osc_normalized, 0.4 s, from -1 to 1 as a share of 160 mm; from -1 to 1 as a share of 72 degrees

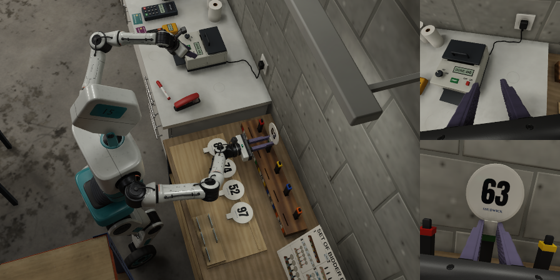R 770 -237 153, 97 -24 1, -24 -97 0, 25. L 618 291 360, 61 8 -79, 13 -99 0, 44. Base. Camera -90 -935 2058, 28 39 -88, 86 -51 4

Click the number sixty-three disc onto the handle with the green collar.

[0.000, 0.000, -0.020, 0.003, -0.001, -0.001, 0.34, 0.000, 0.000, 0.000, 0.000, 0.000, 0.000, 0.31, 0.000, 0.000, 0.000]
